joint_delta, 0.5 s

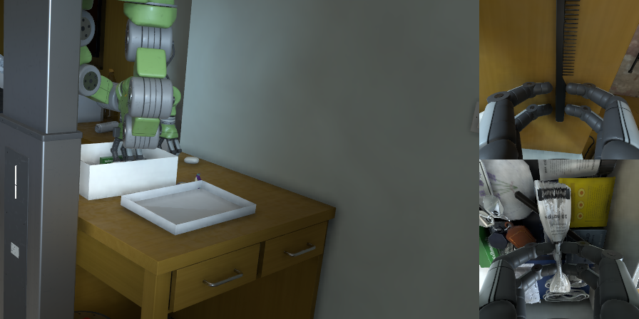R joints -61 -38 74 73 126 140 -79, 239 85 67, 0 0 -100, -8 -100 0, 8, tips 18 -14 131, 18 10 130, -18 11 131, -18 -11 131. L joints 12 16 39 37 37 -112 -56, 582 305 -3, 0 0 -100, -16 99 0, 18, tips 18 17 130, 18 -17 130, -18 -17 131, -18 17 130. Torso joints 666. Base. Camera -851 -1431 603, 71 66 -25, 70 -71 11

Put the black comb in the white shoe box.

R533452611491410615406539t500482500i500522500m500521500r500479500 L500497510490497504499487t500494500i500509500m500503500r500497500 B500500500
